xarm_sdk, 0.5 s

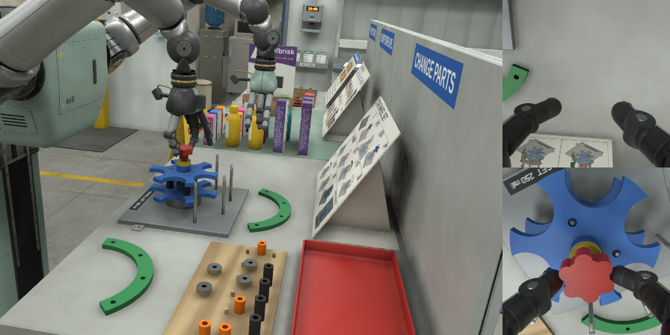R 389 6 159, 1 1 -100, 34 94 1, 38, tips 0 -28 144, 23 78 145, 0 27 146, -23 79 145. L 539 267 175, 0 -1 -100, 0 100 -1, 41, tips 0 30 145, 23 -102 129, 0 -28 146, -23 -100 131. Base. Camera 704 -1021 495, -13 93 -34, 98 16 6
right.set_servo_cartesian([389.1, 6.4, 158.6, 179.3, 0.2, 160.3])
right.set_gripper_position(256)
right.move_thumb(0.0, -28.2, 144.4)
right.move_index(23.0, 78.1, 144.6)
right.move_middle(0.0, 27.5, 146.3)
right.move_ring(-23.0, 78.6, 145.2)
left.set_servo_cartesian([538.8, 266.8, 174.6, -179.3, 0.0, -179.9])
left.set_gripper_position(273)
left.move_thumb(0.0, 30.2, 144.9)
left.move_index(23.0, -102.1, 129.4)
left.move_middle(0.0, -28.1, 146.4)
left.move_ring(-23.0, -100.5, 131.1)
base.move(0.0, 0.0, 0.0)

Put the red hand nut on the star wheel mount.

right.set_servo_cartesian([389.4, 5.3, 157.9, 179.4, 0.2, 130.2])
right.set_gripper_position(269)
right.move_thumb(0.0, -29.4, 144.5)
right.move_index(23.0, 77.7, 144.7)
right.move_middle(0.0, 28.4, 146.3)
right.move_ring(-23.0, 78.5, 145.3)
left.set_servo_cartesian([538.9, 267.0, 174.3, -179.4, 0.0, -179.9])
left.set_gripper_position(278)
left.move_thumb(0.0, 30.4, 145.2)
left.move_index(23.0, -101.5, 129.7)
left.move_middle(0.0, -28.4, 146.3)
left.move_ring(-23.0, -103.6, 128.0)
